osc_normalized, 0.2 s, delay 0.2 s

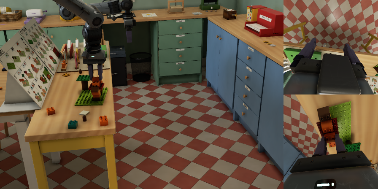R 310 -408 864, 0 0 -100, -99 17 0, 31. L 495 170 894, 0 0 -100, 0 -100 0, 94. Base. Camera 416 -1845 1389, 6 91 -40, 100 -9 -4

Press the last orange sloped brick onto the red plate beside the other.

[0.000, 0.005, 0.000, 0.000, 0.000, 0.000, 0.54, 0.000, 0.000, 0.000, 0.000, 0.000, 0.000, -1.00, 0.000, 0.000, 0.000]
